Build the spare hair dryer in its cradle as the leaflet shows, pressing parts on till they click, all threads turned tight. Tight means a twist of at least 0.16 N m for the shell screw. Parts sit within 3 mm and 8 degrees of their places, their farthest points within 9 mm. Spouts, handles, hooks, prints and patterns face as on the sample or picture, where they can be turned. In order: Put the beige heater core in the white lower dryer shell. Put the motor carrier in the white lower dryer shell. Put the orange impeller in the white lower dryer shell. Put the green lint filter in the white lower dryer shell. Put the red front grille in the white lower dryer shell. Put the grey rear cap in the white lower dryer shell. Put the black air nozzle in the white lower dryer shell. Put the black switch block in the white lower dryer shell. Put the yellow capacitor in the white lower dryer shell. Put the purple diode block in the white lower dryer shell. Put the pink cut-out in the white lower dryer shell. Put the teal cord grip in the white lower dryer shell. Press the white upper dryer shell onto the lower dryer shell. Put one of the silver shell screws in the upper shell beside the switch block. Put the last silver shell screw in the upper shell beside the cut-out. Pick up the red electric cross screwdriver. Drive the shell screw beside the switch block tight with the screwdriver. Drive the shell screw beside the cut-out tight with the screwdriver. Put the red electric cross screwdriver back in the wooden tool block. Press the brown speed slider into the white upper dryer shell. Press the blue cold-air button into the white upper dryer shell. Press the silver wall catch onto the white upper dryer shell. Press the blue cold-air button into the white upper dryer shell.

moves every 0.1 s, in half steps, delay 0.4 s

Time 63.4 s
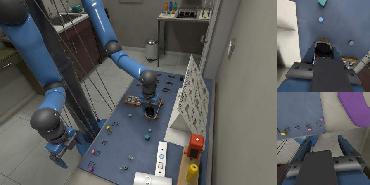C542 R421649324500600500465500406094e389615393 L503664388500600500407500536055e456601452

L500514502498500500500
L502528501
L502526501498500500500
L500518500
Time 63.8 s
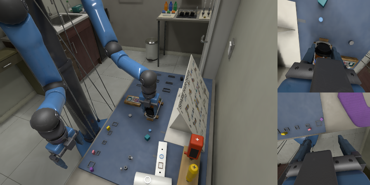C542 R421649324500600500465500406094e389615393 L503664388500600500407500536055e456601452

L500518500
L500514500
L500508500
hold
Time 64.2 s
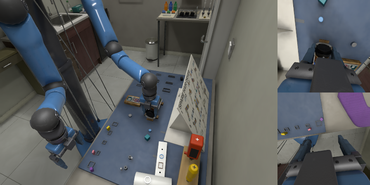C542 R421649324500600500465500406094e389615393 L504669388500600499407500536055e456601452

hold
hold
L500500500500500502510
L500500500500500502507
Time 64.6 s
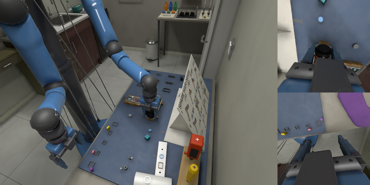C542 R421649324500600500465500406094e389615393 L504672388500600499407500536055e457601452

L500500500500500500500
hold
hold
hold
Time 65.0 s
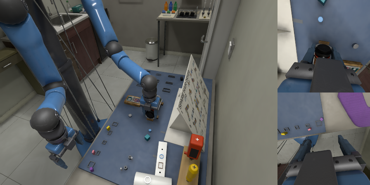C542 R421649324500600500465500406094e389615393 L504672388499600499407500536055e457601452

L500488502
L500468502
L508452515500498500500
L524444537500494500500
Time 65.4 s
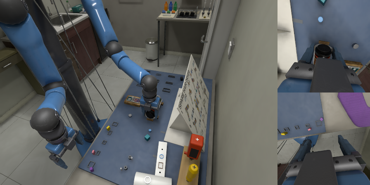C542 R421649324500600500465500406094e389615393 L504672388499600499407500536062e457601452

L540456564500492500500
L552480586500490500500
L559496599502488500472
L561504600502488500500
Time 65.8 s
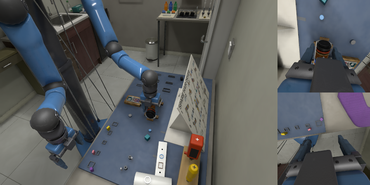C542 R421649323500600500465500406094e389615393 L505664390499600499406500535062e456602454

L561506600500488500500
L559506599502486500500
L559504599502486500500
L559504599502488500500
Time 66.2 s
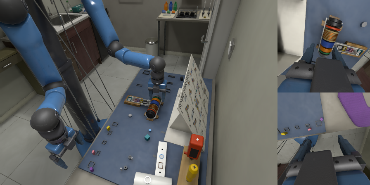C542 R421649324500600500465500406094e389615393 L517660410500600499404500527062e457605463

L561504600502488500500
L561504600502488500500
L561506598500488500500
L561506598500490500500
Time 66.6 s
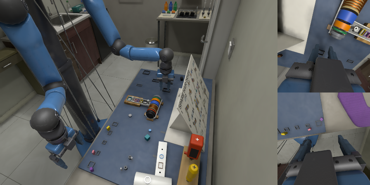C542 R421649324500600500465500406094e389615393 L530661432500600499401500517034e460607472

L564504595501490498500
L570504592501488498500
L571508571502488500500
L571514536502486500500
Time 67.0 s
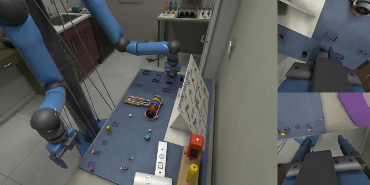C542 R421649324500600500465500406094e389615393 L544662455499600499400499508034e467605478

L556520509502488500500
L528526497
L507522494
L501510496
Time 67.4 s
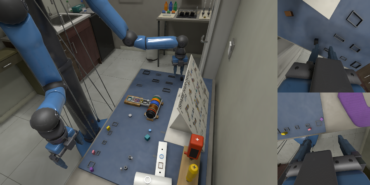C542 R421649324500600500465500406094e389615393 L559664473499600500400499499034e478599484

hold
hold
hold
L500500500
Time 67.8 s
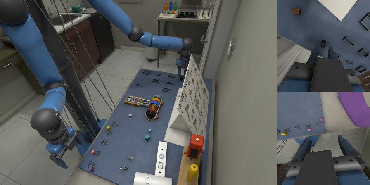C542 R421649323500600500465500406094e389615393 L565669473499600500400499495034e488592483

hold
hold
hold
L500512500500498500500
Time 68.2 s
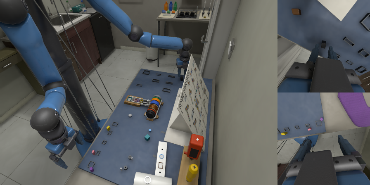C542 R421649324500600500465500406094e389615393 L565669473500600500400500495034e488592483

L502526500
L501528498
L501524498
L500514500
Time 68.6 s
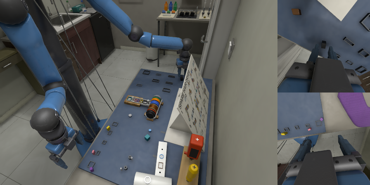C542 R421649324500600500465500406094e389615393 L565669473500600500400500495034e488592483

L500504502500500498477
hold
hold
hold
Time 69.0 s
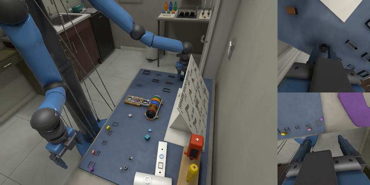C542 R421649324500600500465500406094e389615393 L565676472499600500400499494034e491589483

hold
hold
R501500504500500500460 L500496498500500500495
R509506520498502499460 L495484495500496500500
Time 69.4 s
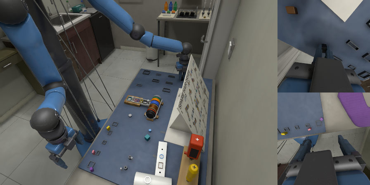C542 R421649324500600500465500406094e389615393 L565676473500600500400500494015e491589483

R520512540498504499460 L487472489500490500500
R533518568500508500500 L462468470500480500500
R543526592502510500500 L437468452500470500500
R548530604502510500460 L422474443500468500500
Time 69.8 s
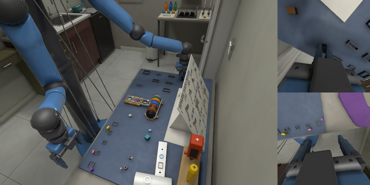C542 R421649324500600500465500406094e389615393 L565675472500600500400500494015e490589483

R550530603502512500468 L421478439499466502500
R550532603501512498500 L423482436499464502500
R549532601501510498500 L423484436500464502500
R545536590501510498500 L423484438500464502500
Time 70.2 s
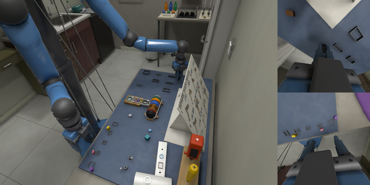C542 R429654341499600499459499409061e382614401 L555668464501600500403501477015e479598481

R536540573501508498500 L426482440498464500500
R523538546502506500500 L426482440498464500500
R512530524 L423482438500464502500
R504516509 L423482438500464502500
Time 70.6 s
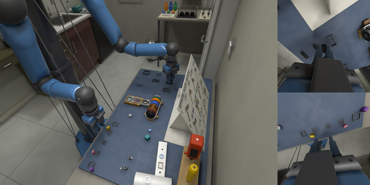C542 R440661364499600499452499412036e371612402 L538664450500600501413501451015e464606479

L426482440498464500500
R500500500 L426484440498466500500
L428486441500466500500
L434496448500464502500
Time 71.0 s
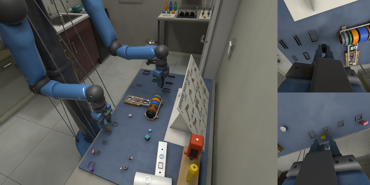C542 R444669373499600500448499414036e368612398 L521660437500600500430501429015e454610477

L446512456499466502500
L459536467498478500500
L470552477500490500500
L483550488
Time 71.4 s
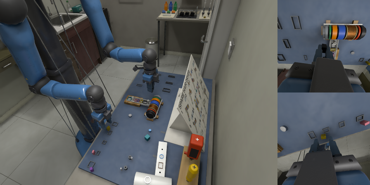C542 R444669373500600500448500414036e368612398 L505656424501600500451501413015e446612476

L495536495
L500518498
hold
L500500500
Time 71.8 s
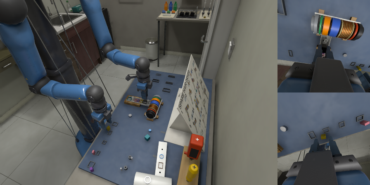C542 R444669373500600500448500414036e368612398 L496665417500600501464501407015e443612475

hold
hold
hold
hold
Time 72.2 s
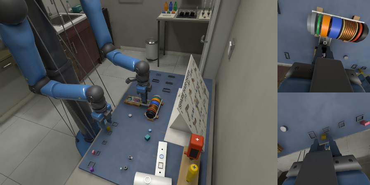C542 R444669373500600500449500414036e368612398 L496669416500600500464500407015e442612475

hold
hold
L500502500
L500506500
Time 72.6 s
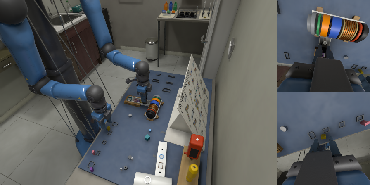C542 R444669373500600500449500414036e368612398 L496669416500600500464500407015e442612475

L500508500
L500510500
L500510500
L500508500
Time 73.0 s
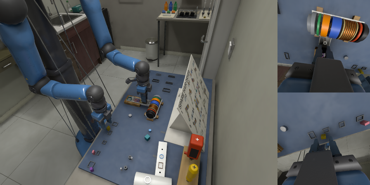C542 R444669373500600500448500414036e368612398 L496669416500600500464500407015e442612475

L498506500
L498502500
hold
hold
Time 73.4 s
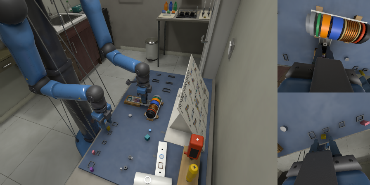C542 R444669373500600500448500414036e368612398 L496671416500600500464500407015e442612475

R500514500500504498500
R502528500500508498500
R502528500
R500522500
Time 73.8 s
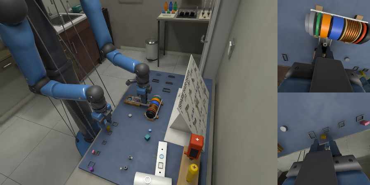C542 R444669373500600500449500414036e368612398 L496672416500600500464500407015e442612475

R500514500
R500506500500500500477 L500500500500500500510
L500500500500500500507
hold
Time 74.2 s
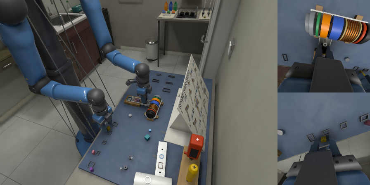C542 R444674373500600500445500416036e368612398 L496672416500600500464500407015e442612475

hold
hold
hold
hold
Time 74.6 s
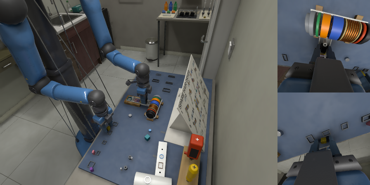C542 R444676373500600500445500416036e368612398 L496672416500600500464500407025e442612475

hold
R500496502500500500494 L500496500
R506482507500498500500 L500476502
R519470518500496500500 L502456510
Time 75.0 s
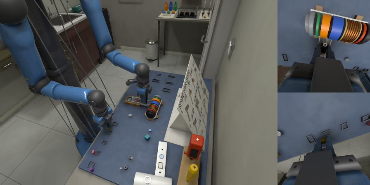C542 R444676373500600500445500416017e368612398 L496672416500600500464500407022e442612475

R545470542500494500500 L511446538
R568476568500492500500 L521446571
R579482580502490501500 L530458596
R584484582502490501500 L533472609
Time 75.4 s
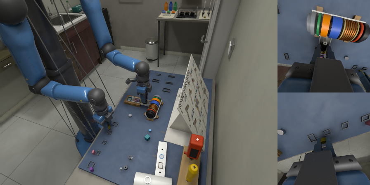C542 R445673374500600500446500416017e368612397 L496668417500600500464500407022e442612475

R584486584502490500500 L534480615500500500500
R584486582501490498500 L534482615
R581486581502490500500 L532482614
R579488580502490500500 L531484612
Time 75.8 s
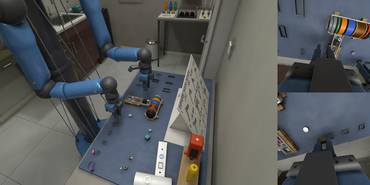C542 R460668388500600500452500412017e378614391 L501658433500600500464500407022e440614481

R573498573500490500500 L529492602
R562508559500492500500 L525502586
R540516538502494500500 L518514557
R519520518 L509522529
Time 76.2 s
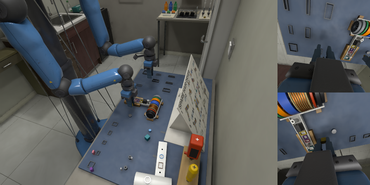C542 R478665407500600500459500409017e398615392 L508654459500600499464499407022e437615488

R505514505 L500516510
R500504500
hold
hold
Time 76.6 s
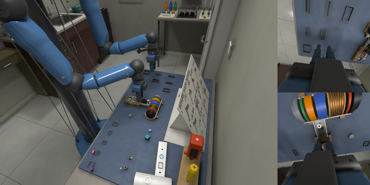C542 R490668418499600500464500407017e412612397 L513655475500600499464499407022e437615490

hold
hold
hold
hold
